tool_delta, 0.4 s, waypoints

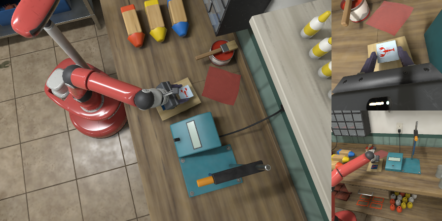R 68 953 304, 70 64 32, 41 0 -91, 59. Camera 1866, -1 97 23, 100 1 0

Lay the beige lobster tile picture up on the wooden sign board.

R484499509501501499490
